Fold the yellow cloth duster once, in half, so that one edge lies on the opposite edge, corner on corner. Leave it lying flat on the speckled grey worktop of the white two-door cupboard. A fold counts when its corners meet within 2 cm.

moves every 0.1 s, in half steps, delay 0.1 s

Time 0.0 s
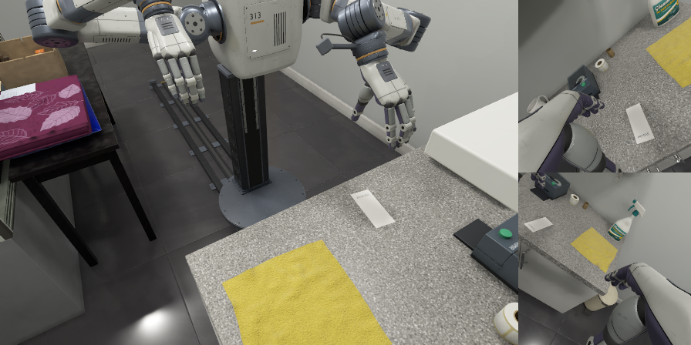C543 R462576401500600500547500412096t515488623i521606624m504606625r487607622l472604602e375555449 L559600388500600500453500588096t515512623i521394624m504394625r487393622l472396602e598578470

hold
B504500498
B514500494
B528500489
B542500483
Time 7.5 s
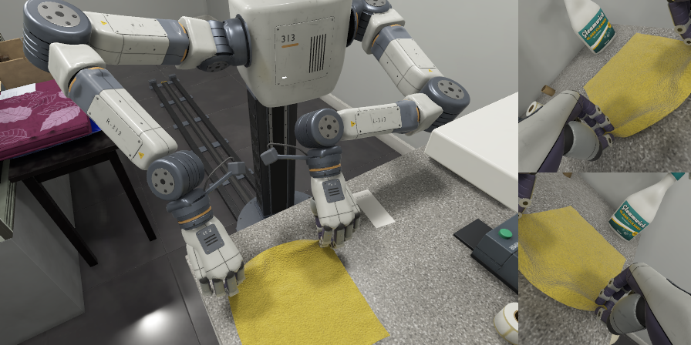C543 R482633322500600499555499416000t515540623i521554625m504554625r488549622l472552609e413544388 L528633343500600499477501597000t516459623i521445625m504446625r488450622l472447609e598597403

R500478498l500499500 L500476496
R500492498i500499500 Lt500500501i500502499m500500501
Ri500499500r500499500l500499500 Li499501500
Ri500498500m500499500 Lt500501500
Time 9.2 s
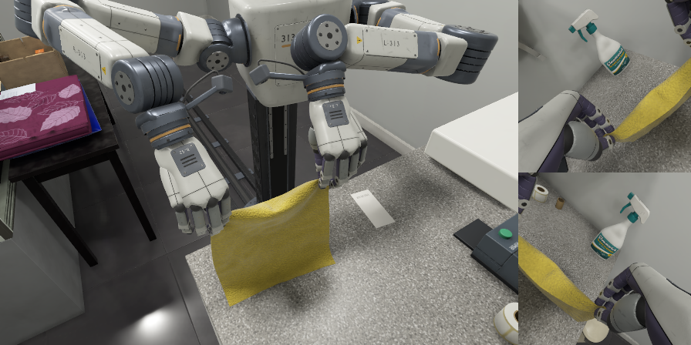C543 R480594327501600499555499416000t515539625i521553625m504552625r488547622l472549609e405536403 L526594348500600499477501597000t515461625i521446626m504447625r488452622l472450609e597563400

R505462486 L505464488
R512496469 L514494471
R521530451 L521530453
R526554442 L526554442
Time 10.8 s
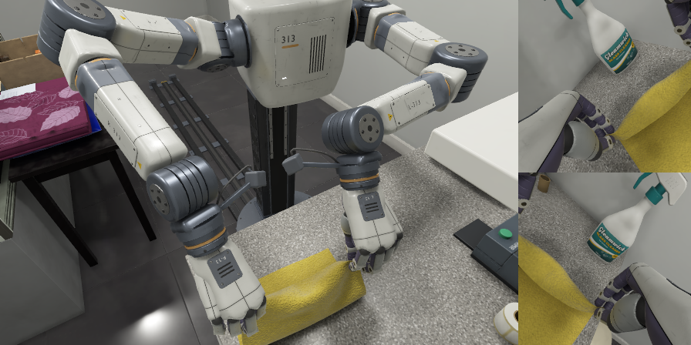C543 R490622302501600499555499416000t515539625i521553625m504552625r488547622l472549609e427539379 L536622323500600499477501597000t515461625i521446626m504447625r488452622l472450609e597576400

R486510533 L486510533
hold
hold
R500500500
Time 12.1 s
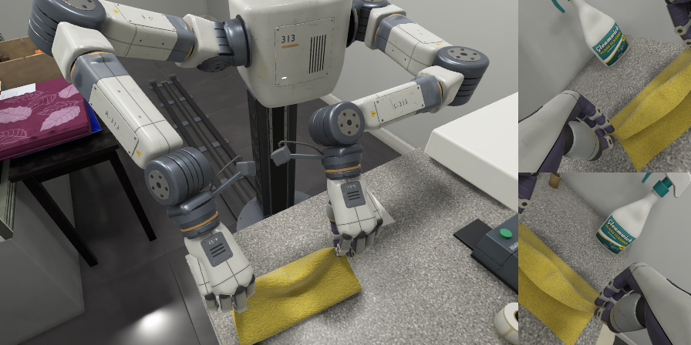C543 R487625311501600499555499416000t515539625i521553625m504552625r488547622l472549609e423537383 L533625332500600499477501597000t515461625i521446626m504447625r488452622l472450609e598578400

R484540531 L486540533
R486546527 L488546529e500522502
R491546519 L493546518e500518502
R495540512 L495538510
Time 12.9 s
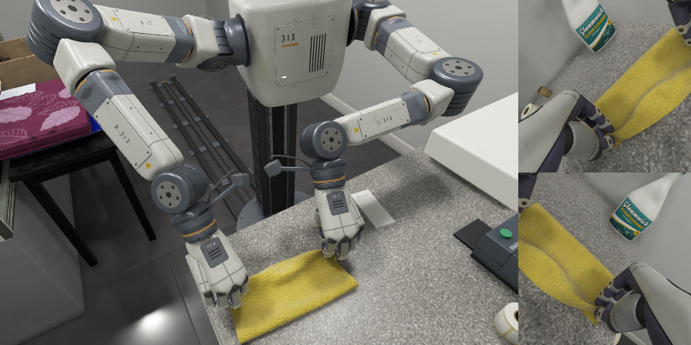C543 R483638318501600499555499416000t515539625i521553625m504552625r488547622l472549609e421540383 L530638339500600499477501597000t515461625i521446626m504447625r488452622l472450609e599584401

hold
hold
Rt500495500i500505501m500507501r499508501l498507502 Lt500505500i500495500m500493501r499492501l498493502
Rt500483500i500518501m500518501r499521501l497518502 Lt500517501i500483501m500484501r499481501l498482502
Rt500476500i500523501m500522500r499529500l500530500 Lt500524500i500478500m500480500r500472501l501470500
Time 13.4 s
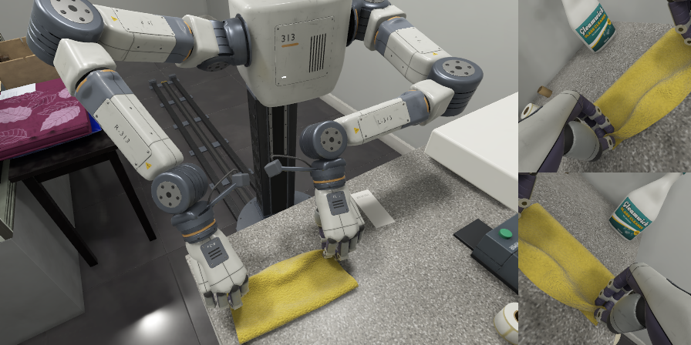C543 R483638318501600499555499416004t515537625i521556626m504556626r487551622l471553610e421540383 L530638339500600499477501597005t515464625i521444626m504443625r487448622l471446610e599585401

Rt500480500i500516499r500521499 Lt500520500i500485500m500480500r500474500
Ri500512499m500512499r502509499l502512499 Lt500511499i500488499r501485499
Rr501507499l502506499 Ll501495499
hold
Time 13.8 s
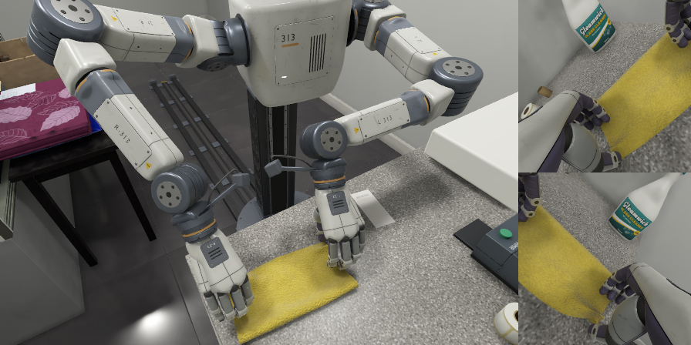C543 R483638318501600499555499416048t515514625i521578626m504578625r487575622l471580610e421540383 L530638339500600499477501597049t515486625i521423626m504421626r487420622l472419610e599584401

hold
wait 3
L500498500
hold
hold
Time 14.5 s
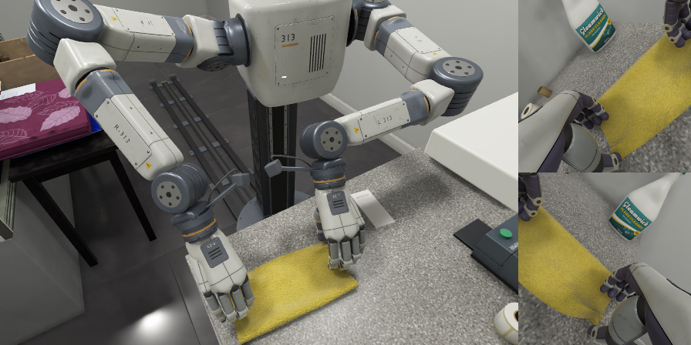C543 R484638318501600499555499416052t515513625i521580626m504580625r487581621l473583610e421540383 L530638339500600499477501597051t515486624i521420625m504420626r488419622l473418610e599584401

R500498500
R500496500 L500498500
R500482500 L500484500
R500466500 L500466500
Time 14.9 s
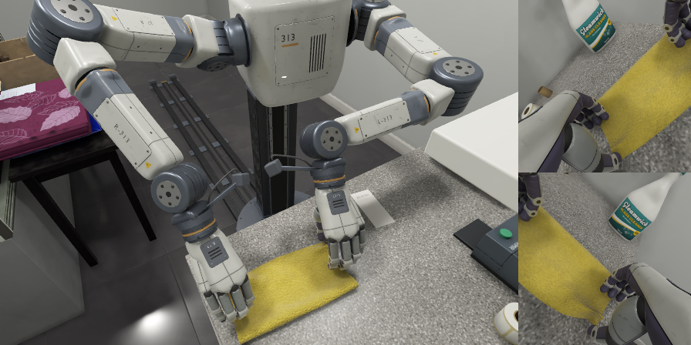C543 R484637318501600499555499416052t515513625i521580626m504580625r487581621l473583610e421540383 L530637339500600499477501597051t515486624i521420625m504420626r488419622l473418610e599584401

R498446502 L500444502
R494434506 L499432508
R483428515 L501428522
R474428526 L499430538e518462503
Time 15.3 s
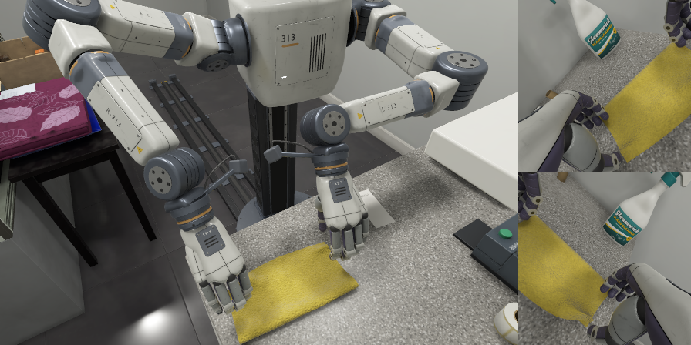C543 R483628318501600499555499416052t515513625i521580626m504580625r487581621l473583610e420535387 L530628339500600499477501597051t515486624i521420625m504420626r488419622l472418609e600580401

R468438532 L501438546e518462503
R468450534 L501450546
R472466526 L501466538
R481478517 L500476526
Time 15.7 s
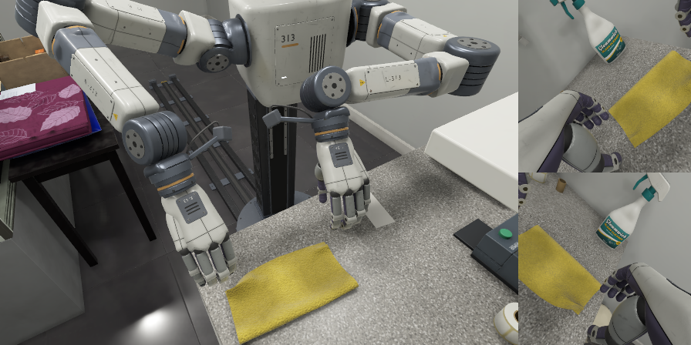C543 R477615324501600499555498416052t515513625i521580626m504580625r487581621l473583610e410534398 L530615348500600498477502597051t515486624i521420625m504420626r488419622l473418609e603573401

R489490507 L501488512
hold
hold
R500500500
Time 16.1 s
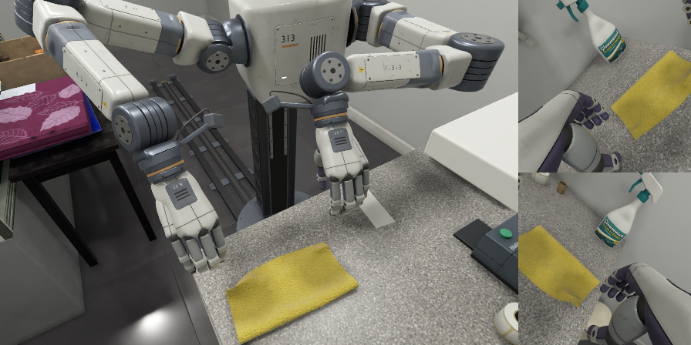C543 R474612326501600499555499416052t515513625i521580626m504580625r487581621l473583610e406535402 L530612351500600499477501597051t515486624i521420625m504420626r488419622l473418609e604572402

hold
hold
hold
hold
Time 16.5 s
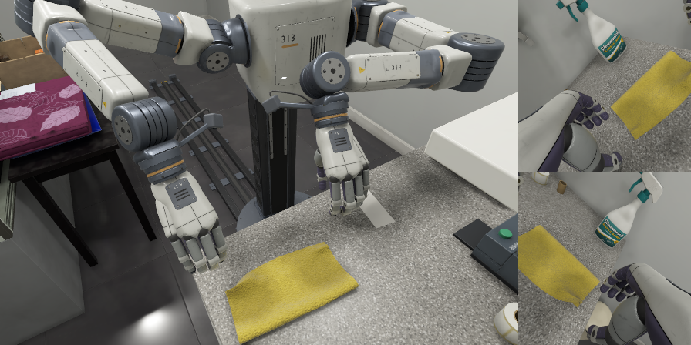C543 R474612326501600499555499416052t515513625i521580626m504580625r487581621l473583610e406535402 L530612351500600499477501597051t515486624i521420625m504420626r488419622l473418609e604572402

hold
hold
hold
hold
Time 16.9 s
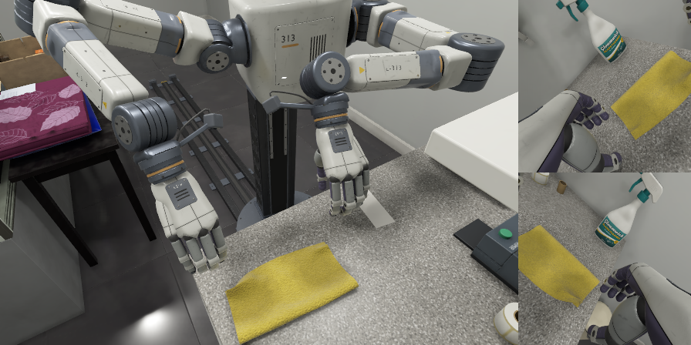C543 R474612326501600499555499416052t515513625i521580626m504580625r487581621l473583610e406535402 L530612351500600499477501597051t515486624i521420625m504420626r488419622l473418609e604572402

done
